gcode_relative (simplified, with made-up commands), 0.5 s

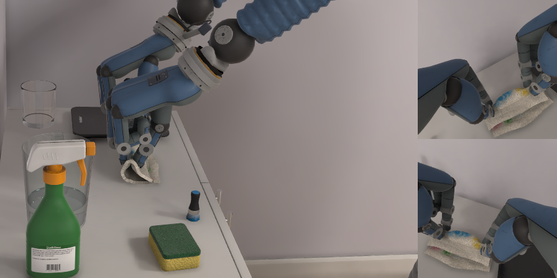R 875 -210 53, 4 30 -95, 100 -3 4, 0, tips 26 60 198, 30 86 201, 11 72 101, -18 68 90. L 877 -69 57, 8 -12 -99, -100 2 -8, 0, tips 26 -58 199, 31 -85 201, 11 -72 101, -19 -69 90. Camera 1049 1180 652, -23 -89 -40, -97 21 10

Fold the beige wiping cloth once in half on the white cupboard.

T1 G91 G1 X-12.8 Y-0.9 Z19.9 A-0.2 B-3.7 C0.0 S0.0
T2 G91 G1 X-10.2 Y1.6 Z18.0 A0.4 B-2.4 C-0.2 S0.0
